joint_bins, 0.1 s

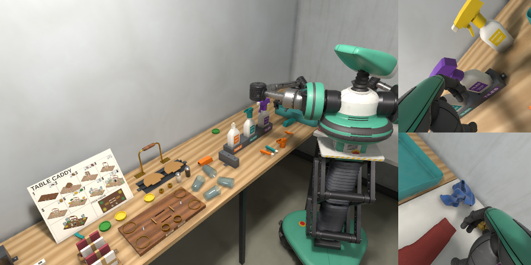R joints 56 49 -54 114 35 -92 69, 516 -201 202, 0 0 -100, 94 -33 0, 55, tips 14 11 124, 23 82 126, 6 82 125, -10 40 66, -21 39 60. L joints 89 70 -91 126 58 -115 107, 374 334 212, -25 13 -96, -49 -87 1, 45, tips 14 -16 124, 24 -77 125, 6 -77 125, -10 -40 66, -21 -39 59. Torso joints 315. Base. Camera -1371 421 1100, 82 23 -52, 23 -97 -7

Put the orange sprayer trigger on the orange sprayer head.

128 128 128 128 128 128 128 148 128 128 128 128 128 128 128 128 128 128 128 128 128 128 128 133 115 115 112 144 129 153 120 128 128 128 128 128 128 128 128 128 128 128 128 128 128 128 128 128 128 128
